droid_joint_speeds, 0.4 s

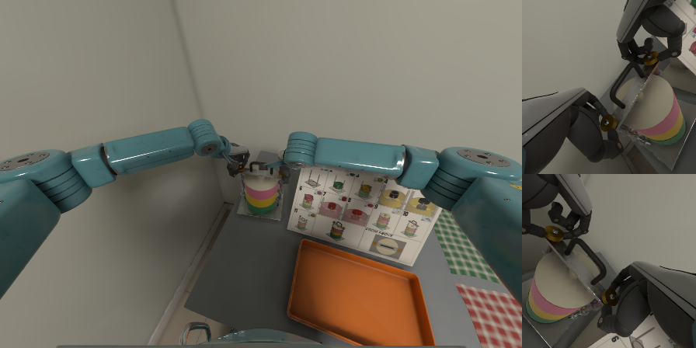R joints 83 25 -90 97 42 -76 79, 549 -75 190, 0 0 -100, 100 -1 0, 12, tips 14 28 107, 18 65 108, 6 44 75. L joints 82 29 -87 88 57 -55 37, 576 76 190, 0 0 -100, -87 49 0, 13, tips 17 -27 106, 17 -66 108, 6 -45 63. Torso joints 352. Base. Head 0 46. Camera 133 0 629, 69 0 -72, 0 -100 0

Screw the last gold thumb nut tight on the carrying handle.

[0.00, 0.00, 0.00, 0.00, 0.00, 0.00, 0.00, 0.80, -0.003, -0.020, 0.005, 0.000, 0.022, 0.004, 0.000, 0.000, 0.000, 0.00, 0.00, 0.00, 0.00, 0.00, 0.00, 0.00, 1.00, 0.000, 0.000, 0.000, 0.000, 0.000, 0.000, 0.000, 0.000, 0.000, 0.000, 0.000, 0.000, 0.000, 0.00, 0.00]
